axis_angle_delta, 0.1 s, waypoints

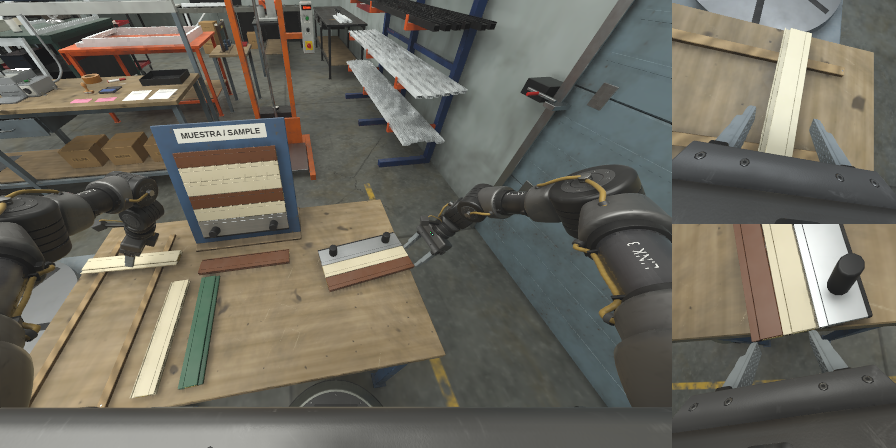R 568 -270 18, -15 53 -84, 96 28 0, 68. L 542 651 69, -7 58 -81, 99 12 -1, 76. Base. Head 0 49. Camera 129 0 678, 66 0 -75, 0 -100 0

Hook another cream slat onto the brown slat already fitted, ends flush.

right position: 0.0 0.0 0.0; rotation: -0.69 -0.68 0.27 0.3
left position: 0.0 0.0 -1.8; rotation: 0.48 -0.03 -0.88 0.3
base: 0.0 0.0 0.0
head: -0.5 0.4
